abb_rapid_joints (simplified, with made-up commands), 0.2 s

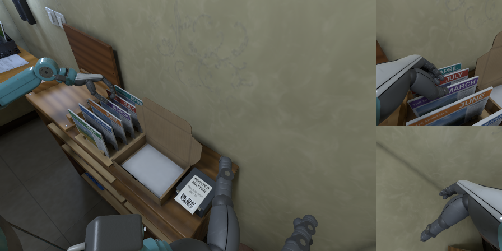R joints 50 7 17 138 -6 -107 92, 498 -372 476, 96 26 -10, 23 -93 -28, 96, tips 15 -12 123, 21 106 124, 4 106 125. L joints 31 43 -13 95 60 -56 31, 581 291 181, 20 -57 -80, -98 -15 -14, 19, tips 15 -30 125, 21 -64 125, 4 -64 125. Torso joints 362. Base. Camera 350 -372 700, 51 47 -72, 72 -70 6
T_ROB_R: MoveAbsJ [50.4,7.3,16.7,137.9,-6.1,-107.1,92.4], v10, fine, tool0;
T_ROB_R: g_MoveTo 96.0;
T_ROB_R: Set_thumb [15.0,-12.0,123.1];
T_ROB_R: Set_index [21.2,105.6,124.2];
T_ROB_R: Set_middle [4.0,106.3,125.3];
T_ROB_L: MoveAbsJ [31.4,43.3,-13.0,95.4,60.4,-55.8,31.2], v10, fine, tool0;
T_ROB_L: g_MoveTo 19.0;
T_ROB_L: Set_thumb [15.1,-29.8,124.5];
T_ROB_L: Set_index [20.9,-64.1,125.1];
T_ROB_L: Set_middle [4.0,-63.5,125.1];
Set_torso [362.0];
Set_base [0.0,0.0,0.0];

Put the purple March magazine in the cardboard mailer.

T_ROB_L: MoveAbsJ [30.7,42.8,-13.3,95.2,59.7,-54.9,31.0], v50, fine, tool0;
T_ROB_L: g_MoveTo 19.5;
T_ROB_L: Set_thumb [15.4,-30.2,124.7];
T_ROB_L: Set_index [20.9,-63.7,125.0];
T_ROB_L: Set_middle [4.0,-63.9,124.6];
